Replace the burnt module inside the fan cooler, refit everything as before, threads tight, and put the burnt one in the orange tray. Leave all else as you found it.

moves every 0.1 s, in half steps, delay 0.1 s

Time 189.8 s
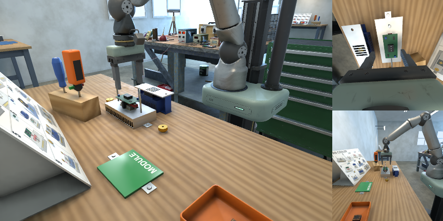C525 R470553415500600500426500433077e536450459

R562518557
R567522565
R556520553
R536514536
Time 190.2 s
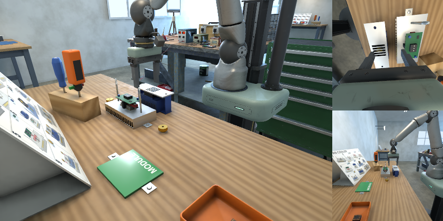C525 R482557427500600500426500433077e544446464

R517508519
R506502506
hold
R500500498500498500500
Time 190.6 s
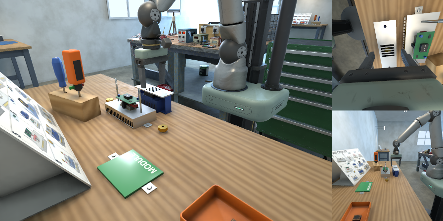C525 R486559430500600500426500433077e548445467

hold
hold
R500520500
R500542500
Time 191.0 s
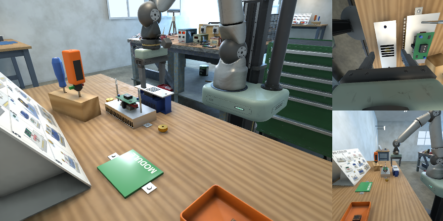C525 R486559430500600500427500432077e548445467

R498550500
R500548500
R500544500
R500538500
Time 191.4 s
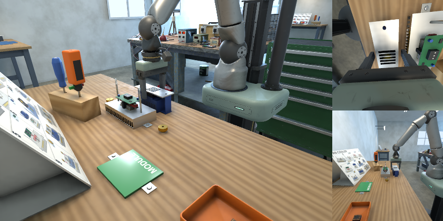C525 R486570430500600500427500432077e542447464

R500522500
hold
hold
hold
hold
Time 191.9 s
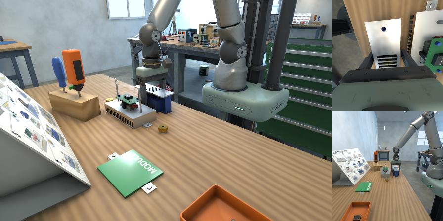C525 R486574430500600500427500432077e538449462

R500500500500502500460
R500500500500502500460
R500500500500500500460
R500500500500500500490
R500500500500500500490
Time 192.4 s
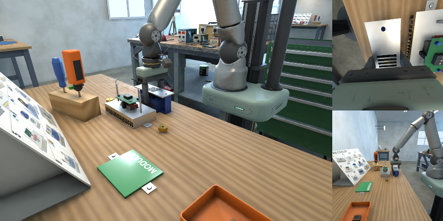C525 R486574430500600500426500433058e538449462

R500500500500500500490
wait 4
R500470500
R496438498
R490416492
R479408479
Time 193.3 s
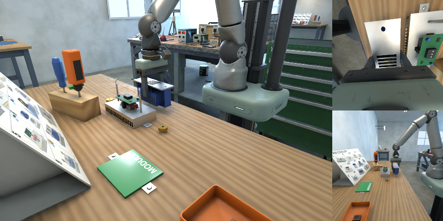C525 R485562429500600500426500433058e545446465

R465406466
R456412456
R448420452
R448428452
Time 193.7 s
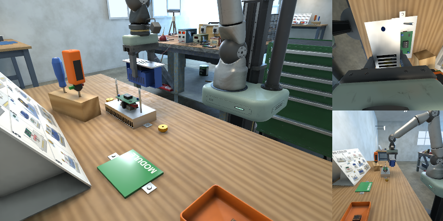C525 R477545421500600500426500433058e546446465

R456448458
R466468464
R473496475
R481520483
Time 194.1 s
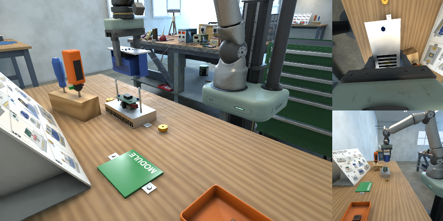C525 R468535413500600500426500432058e540448461

R488532489
R496532496
R500520500
hold
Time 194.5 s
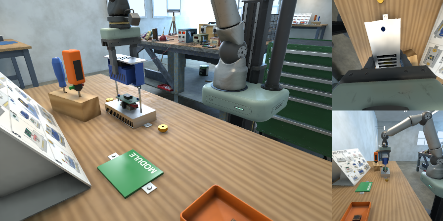C525 R466542411500600500426500433058e536450459

hold
hold
R500502500
R500508500
R500510500
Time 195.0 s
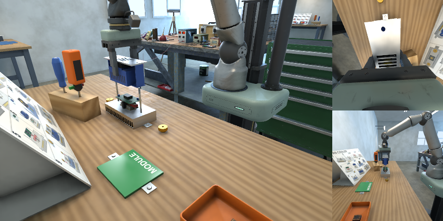C525 R466542411500600500426500433058e535451459

R500510500
R500510500
R500508500
hold
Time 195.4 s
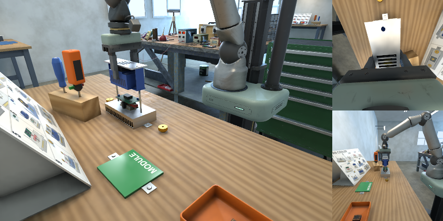C525 R466545411500600500426500433058e534451458

hold
hold
R500520500
R500542500
R500552500
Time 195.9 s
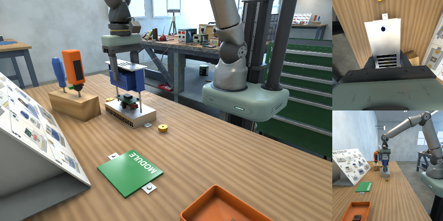C525 R466549411500600500426500433058e533452457

R500548500
R500540500
R500532500
R502524500
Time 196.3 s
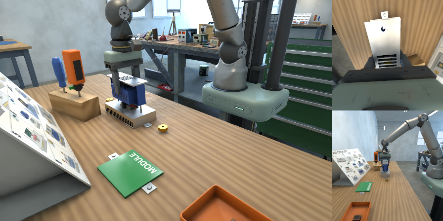C525 R466558411500600500426500433058e530454456

R500520500
R500520500
R500518500
R500510500
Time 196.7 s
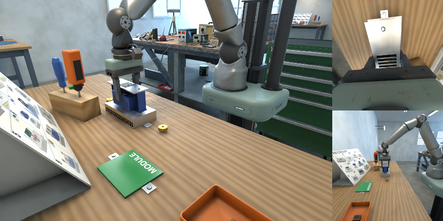C525 R466564411500600500426500433058e528455454

hold
hold
R500502500500500498518
hold
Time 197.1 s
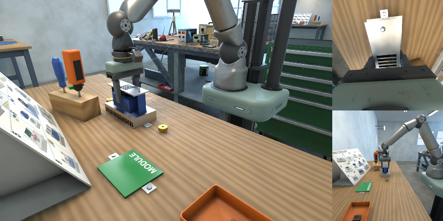C525 R466565411500600500426500433058e527456454

hold
hold
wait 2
R500470500
R500440500
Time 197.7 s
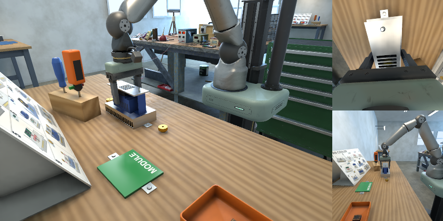C525 R466565411501600500426501433076e527456454

R500428500
R498430502500498500500
R491444512500496500500
R481462525500494500500
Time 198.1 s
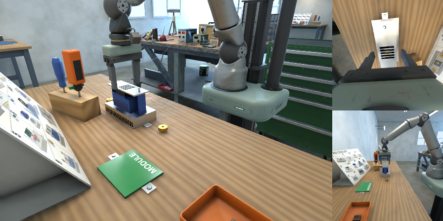C525 R465551411500600500427500432076e532452457

R462486544500488500500
R447504564500482500500
R434516579500476500500
R430522585500474500500
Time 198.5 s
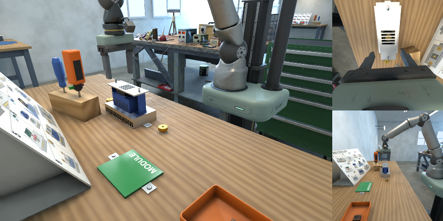C525 R458546421500600500433500426076e530452461

R437536577500478500500
R447552564500482500500
R462568546500486502500
R475576531500492502500
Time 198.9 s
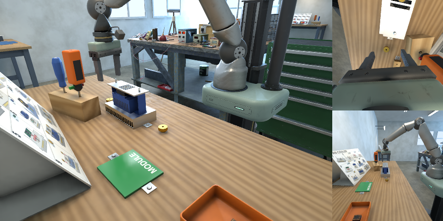C525 R444554438501600500447500415076e520457466

R487568515500496500500
R496552506500498500500
R500526500
hold
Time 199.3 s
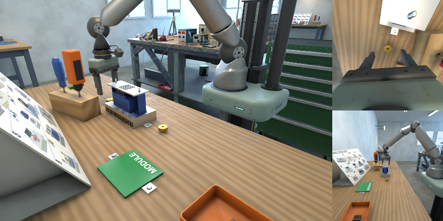C525 R440569442501600500451500413076e513462466

R500500500
hold
R500504500500500500460
R500520500
R500540498
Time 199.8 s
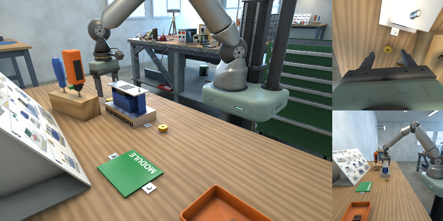C525 R441570442500600500451500413074e512462466

R500544498
R500536500e489512487
R500520502e494506490
R500506500e500502498
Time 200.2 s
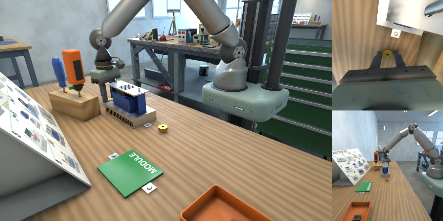C525 R441579442500600500451500413036e509465464

hold
hold
hold
hold
R500500500500500500464
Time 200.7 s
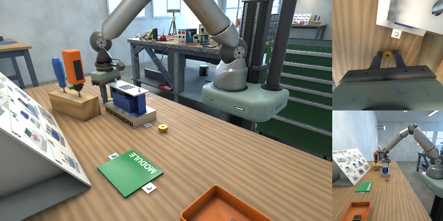C525 R441579442500600500451500413036e509466464

hold
hold
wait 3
R500470498
R502438496500496500500
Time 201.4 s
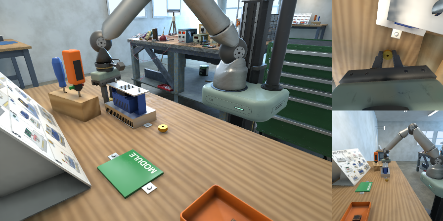C525 R441579442500600500451500413027e509466464

R508418492500482500500
R513410483500466500500
R521410469500444500500
R530414461500426500500
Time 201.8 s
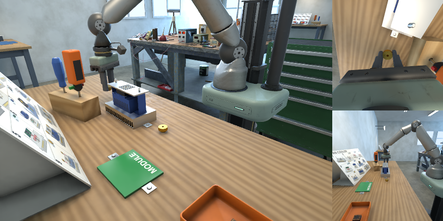C525 R442563440500600500464500407027e516459466

R534420455500416500500
R534428453500414500500
R526452463500432500500
R519474475500452498500e492500534
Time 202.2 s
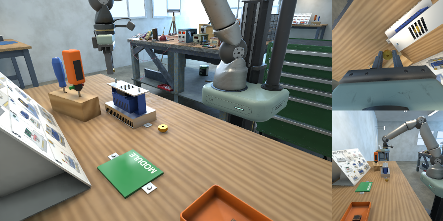C525 R449545430500600500524500403027e525454468

R515486481500462498500e471510561
R511502486500468500500e463518560
R511520484500472500500e464522548
R509532488498482500500e466522535
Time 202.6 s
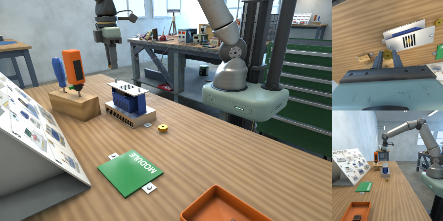C525 R453542426500600501554500416027e521456478

R504532494498492500500e473520523
R502520496e485512511
hold
R500500500
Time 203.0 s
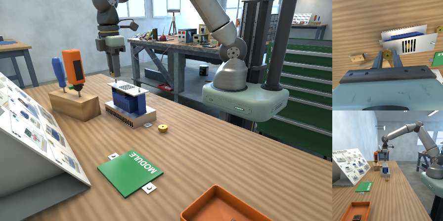C525 R454548424500600500561500421027e515460484

hold
hold
R500504500
R500510500e492506506
R500512500e490508508
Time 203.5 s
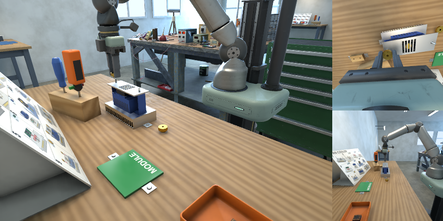C525 R454548424500600500561500421027e515460484

R500510500e492508508
R502510500e490508508
R500512500e492506506
R500512500e494504502
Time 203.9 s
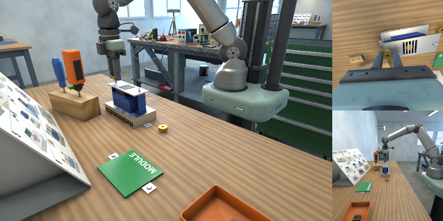C525 R454551424500600500561500421027e513462486

R500508500
R500504500
hold
hold
R500504500500550500500
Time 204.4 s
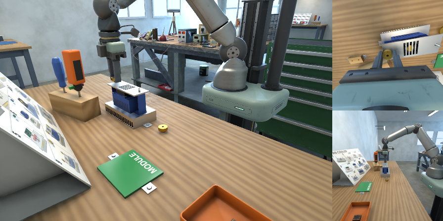C525 R454552424500600500561500421027e512462486

R500504500500600500500
R500504500500616500500
R500504500500616500500
R500504500500618500500
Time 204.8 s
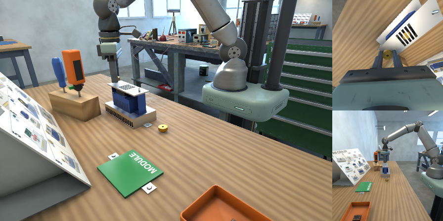C525 R454552424500600500495500400027e515459481

R500504500500618500500
R500504500500618500500
R500504500500618500500
R500504500500618500500
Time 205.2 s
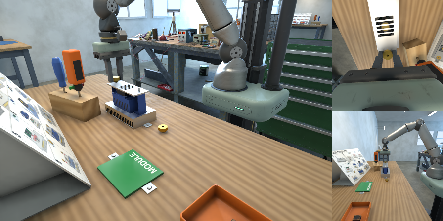C525 R454552424500600500419500441027e519457474

R500504500500618500500
R500504500500618500500e509498482
R500504500500618500500
R502504500500618500500
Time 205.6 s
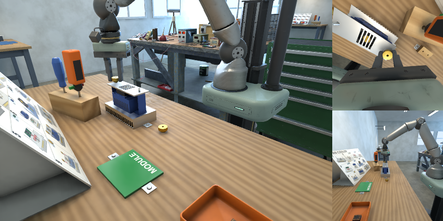C525 R454552424500600500404500527027e522455469

R502504500500618500500
R500504500500618500500
R500504500500618500500
R500504498500618500500
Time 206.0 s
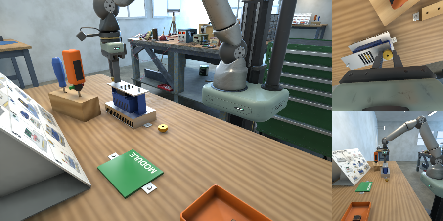C525 R454552424500600500461500592027e525455464

R500504498500618500500
R500504498500616500500
R500504498500618500500
R500504498500618500500
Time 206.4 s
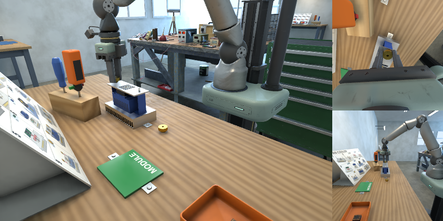C525 R454552424500600500547500588027e527454460

R500504498500618500500
R500504498500618500500e505500484
R500504498500618500500
R500504500500618500500
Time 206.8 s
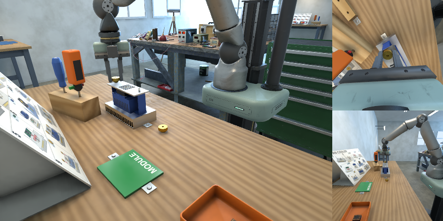C525 R454552424500600500598500518027e529454456

R500504500500618500500
R500504500500618500500
R500504500500612500500
R500504500500584500500
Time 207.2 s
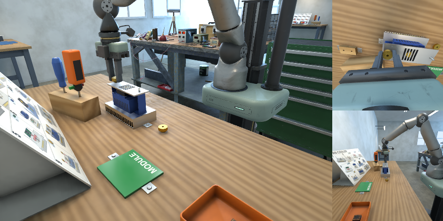C525 R454552424500600500576500435027e531455451

R500504500500556500500
R500504500500544500500
R500506500500540500500e509508468
R500508500500540498500e521520435
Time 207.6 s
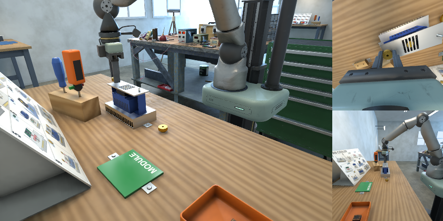C525 R454552424500600500541500409027e532455448

R500506500502536500500e526526419
R500504500502522500500
Re505508480
hold
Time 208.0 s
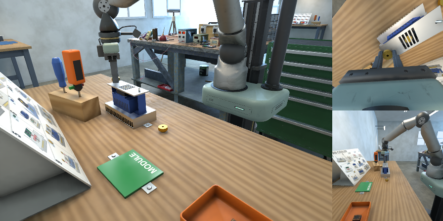C525 R454552424500600500522500402027e536459436

hold
R500500500500500500500
hold
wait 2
R500502500500450500510
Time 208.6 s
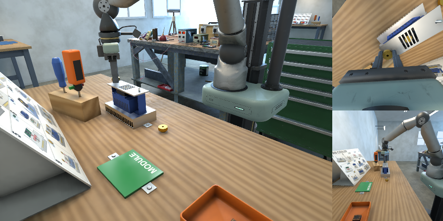C525 R454552424500600500522500402027e537459435

R500504500500400500508
R500504500500386500500
R500502500500386500500
R500500500500384500500
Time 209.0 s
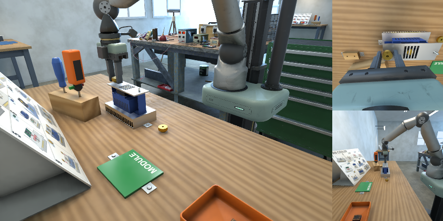C525 R454553424500600500580500440035e535457440

R500498500500384500500
R500498500500384500500
R500498500500384500500
R500500500500382500500
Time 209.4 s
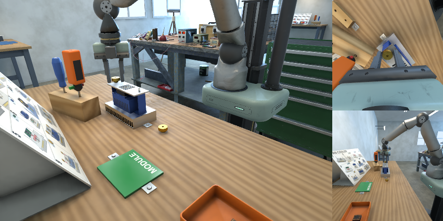C525 R454553424500600500597500525035e533456446

R500500500500384500500
R500498500500384498500
R500498500500384498500
R498500500500384500500
